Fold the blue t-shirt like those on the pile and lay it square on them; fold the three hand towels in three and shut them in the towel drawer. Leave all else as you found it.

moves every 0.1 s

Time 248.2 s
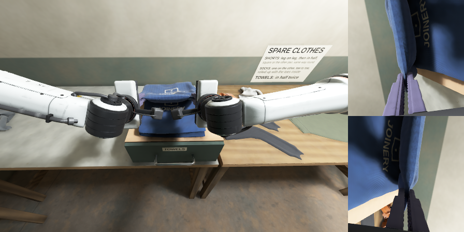C543 R523569347497544590499410544007e599526287 L470569345498544590502590456007e402510281 E500543

R500513484 L501513485
R500513484498500499500 L501513485498500500500e504501503
R501513485 L500513485498500500500
R501512485498500500500 L501512485498500500500
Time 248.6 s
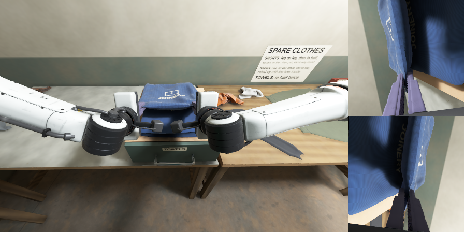C543 R523575340498546589498411546007e598529288 L470575338498546589502589454007e403512283 E500543

R501512485 L501513485498500501500
R501513484498500500500 L501513484498500500500
R501513484497500500500 L500513484498500500500
R500512485 L500512485498500500500
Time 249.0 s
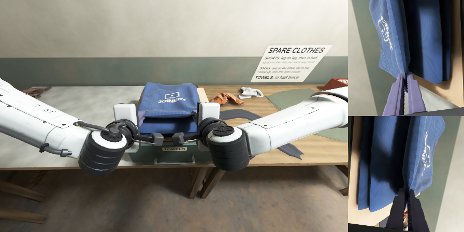C543 R524581333498549587499413549007e598532289 L470581332498549587501587451007e405514285 E500543

R500510488498500500500 L500510488498500500500
R500507491 L501507491
R500504495e498499501 L501504495
hold
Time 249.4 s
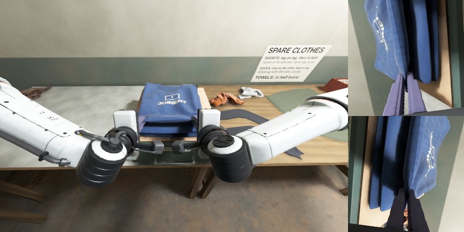C543 R524583330497550587499413550007e596533290 L471583328498550587501587450007e407516286 E500543

hold
hold
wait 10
R500500500 L500500501
R500500501 L500500502 B499500500
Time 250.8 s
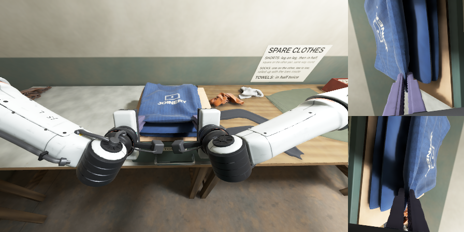C543 R524583330497550587499413550007e596533290 L471583328498550587501587450007e407516286 E500543

R500500503 L500500502e501497500 B497500500
R500500504 L500500503e501496499 B496500500
R501500504 L500500504 B495500500
R501500505 L500500506 B495500500
